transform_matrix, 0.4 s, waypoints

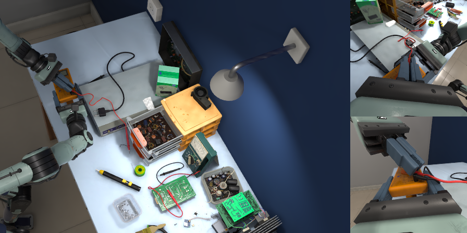R 293 344 85, -27 96 -2, 96 27 13, 75. L 308 335 128, 72 -36 -59, -51 -85 -11, 7. Camera 426 -664 1654, 15 49 -86, 99 -10 12
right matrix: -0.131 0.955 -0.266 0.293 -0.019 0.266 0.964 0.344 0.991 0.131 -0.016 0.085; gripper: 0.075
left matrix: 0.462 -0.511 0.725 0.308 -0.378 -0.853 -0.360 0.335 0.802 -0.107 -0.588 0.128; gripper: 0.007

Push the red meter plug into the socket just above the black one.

right matrix: -0.134 0.954 -0.267 0.293 -0.033 0.265 0.964 0.344 0.990 0.138 -0.004 0.090; gripper: 0.065
left matrix: 0.469 -0.509 0.722 0.307 -0.381 -0.854 -0.355 0.337 0.797 -0.108 -0.594 0.109; gripper: 0.000
